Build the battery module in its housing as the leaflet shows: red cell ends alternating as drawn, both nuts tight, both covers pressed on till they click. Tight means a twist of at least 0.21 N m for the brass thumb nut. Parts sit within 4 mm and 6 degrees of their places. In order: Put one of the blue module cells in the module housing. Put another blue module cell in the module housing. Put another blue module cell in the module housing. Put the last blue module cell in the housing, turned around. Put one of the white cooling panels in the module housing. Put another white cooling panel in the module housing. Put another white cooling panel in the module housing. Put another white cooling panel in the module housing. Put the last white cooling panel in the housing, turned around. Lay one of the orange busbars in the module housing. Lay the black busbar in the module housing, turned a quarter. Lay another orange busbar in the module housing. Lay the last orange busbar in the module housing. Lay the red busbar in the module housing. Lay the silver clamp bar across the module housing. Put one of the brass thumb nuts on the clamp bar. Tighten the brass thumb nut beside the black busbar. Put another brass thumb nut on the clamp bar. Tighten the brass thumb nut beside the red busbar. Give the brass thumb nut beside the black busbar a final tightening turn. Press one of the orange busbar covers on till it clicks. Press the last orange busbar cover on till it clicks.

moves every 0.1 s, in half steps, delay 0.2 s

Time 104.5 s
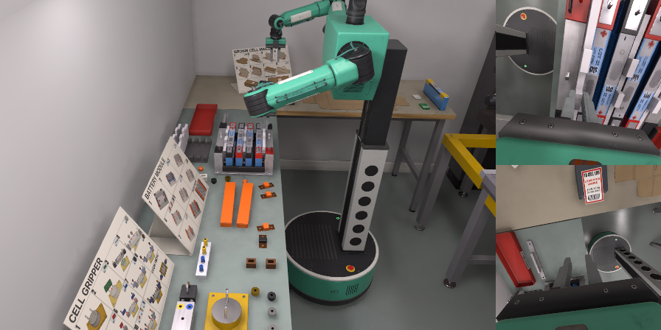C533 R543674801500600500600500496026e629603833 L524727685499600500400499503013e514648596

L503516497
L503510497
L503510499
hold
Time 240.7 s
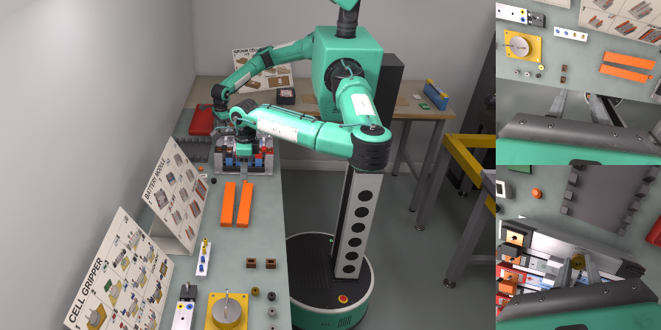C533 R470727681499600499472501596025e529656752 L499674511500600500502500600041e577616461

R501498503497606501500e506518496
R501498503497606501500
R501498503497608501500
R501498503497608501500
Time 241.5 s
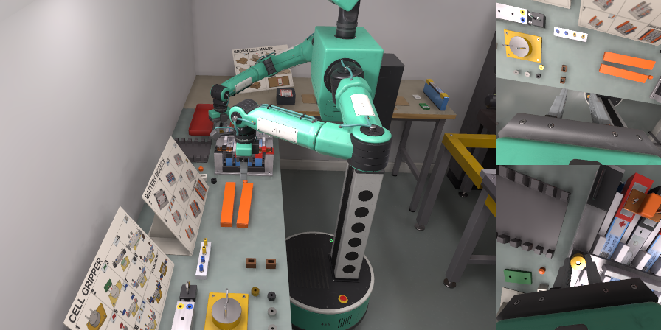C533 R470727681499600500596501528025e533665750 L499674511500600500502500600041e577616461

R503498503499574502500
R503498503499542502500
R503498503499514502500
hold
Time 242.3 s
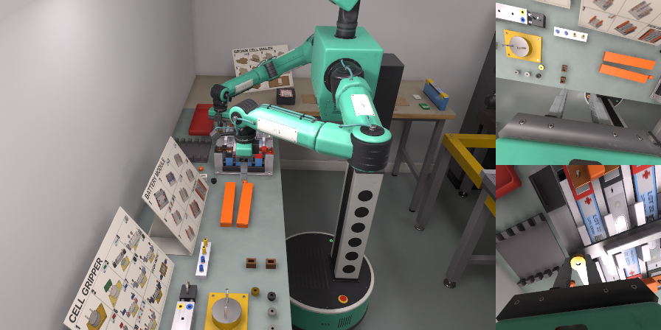C533 R469727681499600500597501475025e535669749 L499674511500600500502500600041e577616461

R503498503499408502500
R501498503502394501500
R502500501502392501500
R502498501500392500500
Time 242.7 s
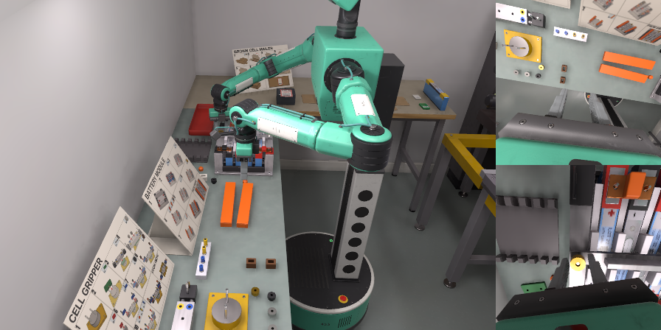C533 R470727682498600499593502537036e533664750 L499674511500600500502500600041e577616461

R502498501500394500500
R503498503500394500500
R503498503500392500500e486472504
R503498503502394501500
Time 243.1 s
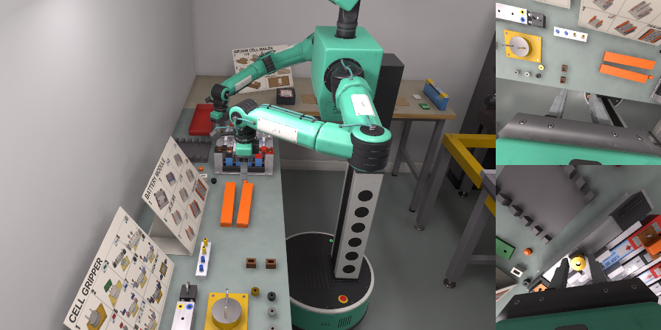C533 R470727681498600499539502592036e531660752 L499674511500600500502500600041e577616461

R502498501502394501500
R502500501500392500500
R502498501500394500500
R501498503500394500500
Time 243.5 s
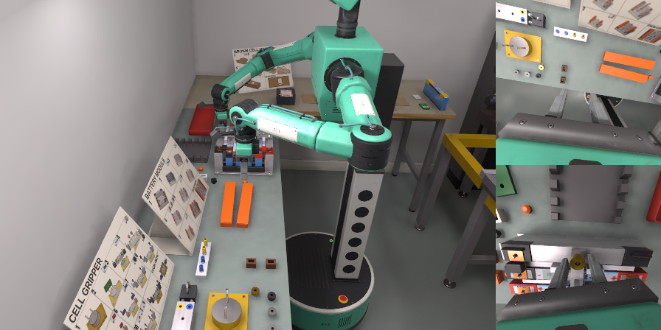C533 R470727681498600499472500596036e529656752 L499674511500600500502500600041e577616461

R503498503500394500500
R501498503500394500500
R502498501502392501500
R502498501502392501500
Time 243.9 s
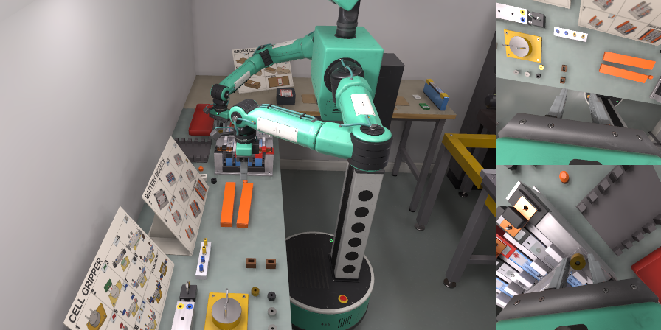C533 R470727681499600498412500548036e527652753 L499674511500600500502500600041e577616461

R502498501500394500500
R501498503501394498500
R503498503503394499500e486478498
R501498503502392501500
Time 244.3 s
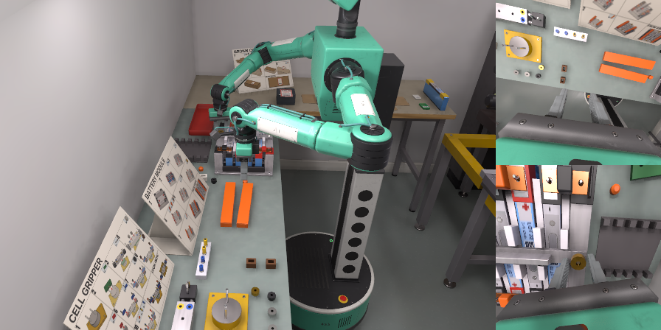C533 R470727681499600499407499463036e525647753 L499674511500600500502500600041e577616461

R501498503500392500500
R504498501500392500500
R504498501500394500500
R501498503502394501500
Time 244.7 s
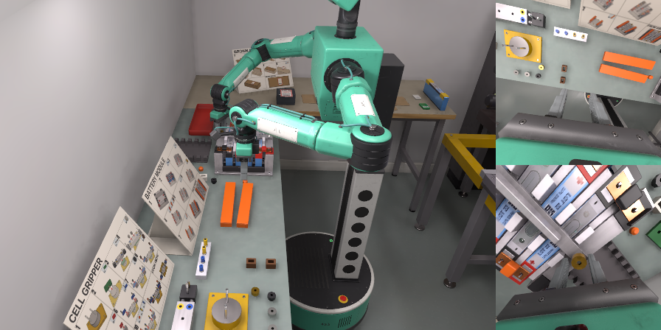C533 R470727681499600499461499408036e523643753 L499674511500600500502500600041e577616461

R501498503503398499500
R502498501503408499500
R502498501500430500482
R502500501500472500500
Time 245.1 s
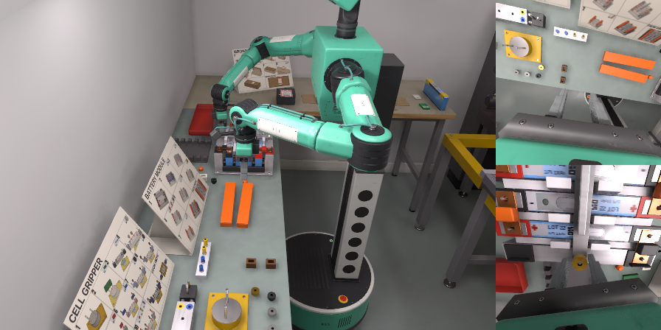C533 R470727681499600500534500406036e521640752 L499674511500600500502500600041e577616461

R502498507500518500500
R502498507500564500500e502504501
R503498505500594500491
R503498505500606500500
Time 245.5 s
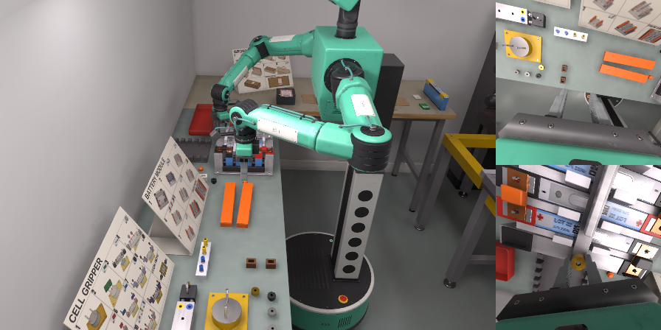C533 R470727681499600499536499407025e521640752 L499674511500600500502500600041e577616461

R503498505499608502500
R503498505499610502500
R503498505497608501500
R503498505497610501500e506514500
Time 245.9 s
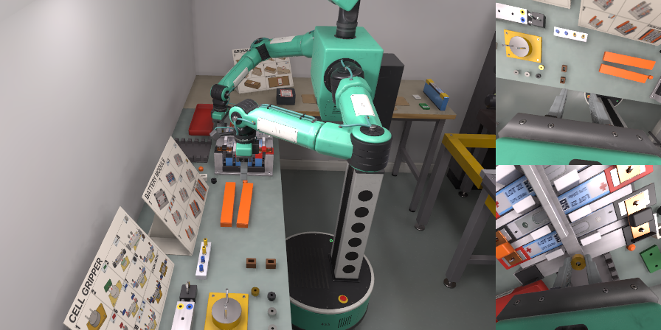C533 R470727681499600500453499412025e523644753 L499674511500600500502500600041e577616461

R503498505497612501500
R503498505499608502500
R503498505499608502500
R503498505499610502500
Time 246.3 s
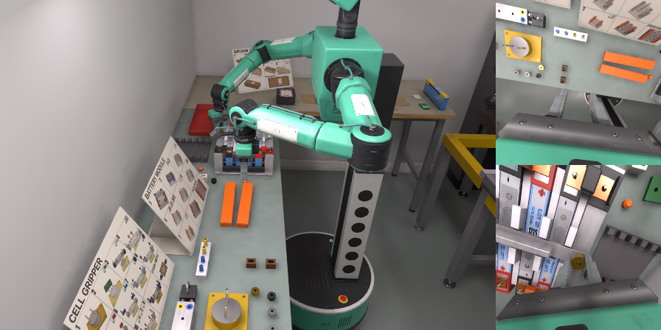C533 R470727681499600499407499462025e524646753 L499674511500600500502500600041e577616461

R503498503499610502500
R503498503499610502500e507516498
R503498503497608501500
R503498503497608501500
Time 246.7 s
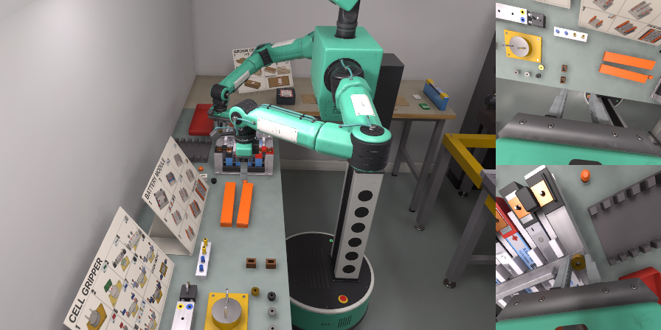C533 R470727681499600499408500539025e526650753 L499674511500600500502500600041e577616461

R503498503500610500500
R503498503500610500500
R503498503498608499500
R503498503498606499500e506516496
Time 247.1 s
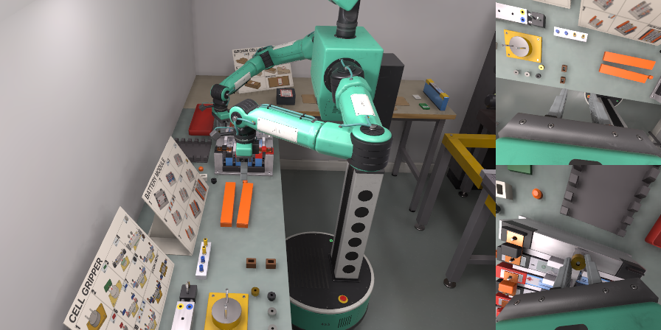C533 R470727681498600499472501596025e529656752 L499674511500600500502500600041e577616461

R503498503497608501500
R503498503497608501500
R503498503497608501500
R503498503498608499500
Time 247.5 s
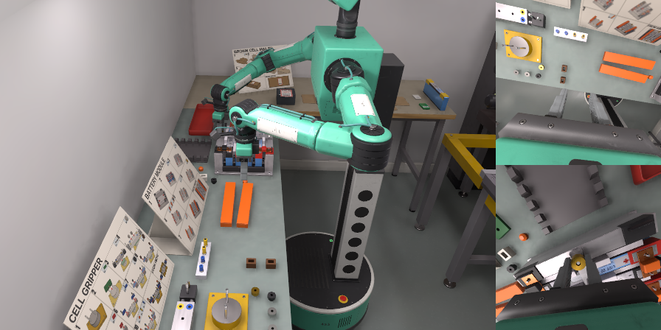C533 R470727681498600499539502592025e530658752 L499674511500600500502500600041e577616461

R504498501497608501500
R504498501497608501500
R504498501498602499500e507520492
R504498501498592499500
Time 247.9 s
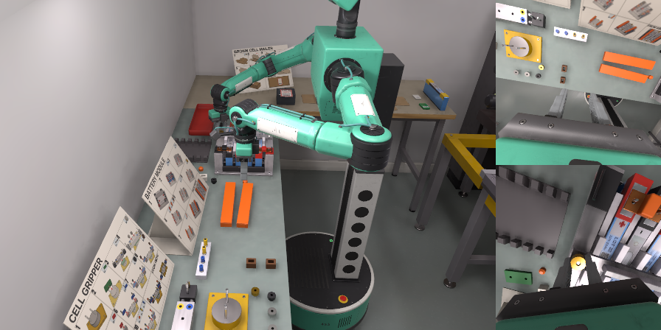C533 R469727681498600499593502537025e533664750 L499674511500600500502500600041e577616461

R504498501500574500500
R504498501500542500500
R504498501500516500500
hold
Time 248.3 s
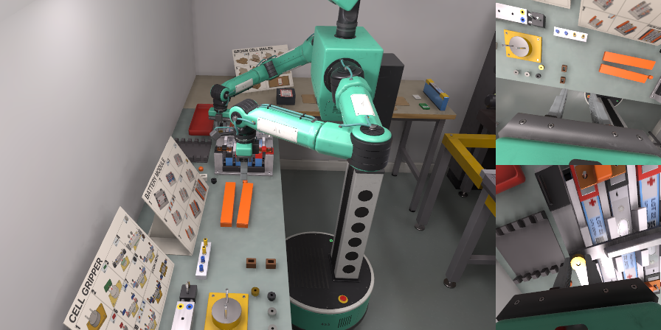C533 R469727681499600500597501476025e535668749 L499674511500600500502500600041e577616461

hold
R504498501500484500515
R504498501500464500511
R504498501500434500500
